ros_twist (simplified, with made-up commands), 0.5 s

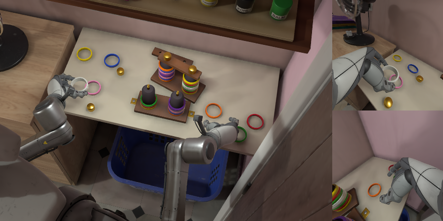R 621 -314 75, 58 39 -72, 53 -85 -4, 46, tips 12 8 134, 16 93 135, 7 47 80, -11 43 71. L 520 180 82, 64 -27 -72, -36 -93 3, 37, tips 12 -12 134, 16 -84 135, 7 -47 75, -11 -45 66. Base. Camera 13 -385 1287, 41 18 -89, 44 -90 2

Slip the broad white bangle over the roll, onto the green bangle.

right_twist: {linear: {x: 0.020, y: -0.135, z: -0.062}, angular: {x: -0.01, y: 0.00, z: -0.59}}
right_gripper: {position: 0.045}
right_thumb: {thumb_x: 0.000, thumb_y: 0.000, thumb_z: 0.000}
right_index: {index_x: 0.000, index_y: 0.000, index_z: 0.000}
right_middle: {middle_x: 0.000, middle_y: 0.000, middle_z: 0.000}
right_ring: {ring_x: 0.000, ring_y: 0.000, ring_z: 0.000}
left_twist: {linear: {x: 0.067, y: -0.185, z: 0.129}, angular: {x: 0.00, y: -0.01, z: -0.57}}
left_gripper: {position: 0.022}
left_thumb: {thumb_x: 0.000, thumb_y: 0.000, thumb_z: 0.000}
left_index: {index_x: 0.000, index_y: 0.000, index_z: 0.000}
left_middle: {middle_x: 0.000, middle_y: 0.000, middle_z: 0.000}
left_ring: {ring_x: 0.000, ring_y: 0.000, ring_z: 0.000}
cmd_vel: {linear: {x: 0.000, y: 0.000}, angular: {z: 0.000}}
